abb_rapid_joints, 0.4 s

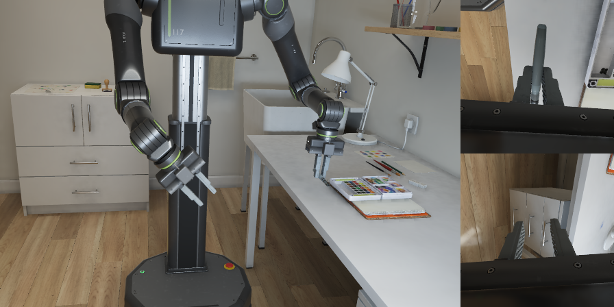R joints 30 -3 59 41 -89 -3, 542 -22 137, -10 65 -75, -14 74 66, 34. L joints -17 31 107 34 -86 0, 293 389 89, 2 -6 -100, 7 100 -6, 13. Torso joints 857. Camera 1510 -163 562, -93 19 -31, 19 98 5
T_ROB_R: MoveAbsJ [30.3,-2.8,58.8,40.9,-88.6,-3.1], vmax, fine, tool0;
T_ROB_R: g_MoveTo 34.0;
T_ROB_L: MoveAbsJ [-16.9,30.8,106.6,33.5,-86.3,-0.1], vmax, fine, tool0;
T_ROB_L: g_MoveTo 12.9;
Set_torso [857.1];

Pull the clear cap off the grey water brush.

T_ROB_R: MoveAbsJ [35.5,-7.0,53.7,54.5,-88.2,-5.9], vmax, fine, tool0;
T_ROB_L: MoveAbsJ [-8.6,21.9,109.9,33.2,-95.1,8.4], vmax, fine, tool0;
T_ROB_L: g_MoveTo 3.2;
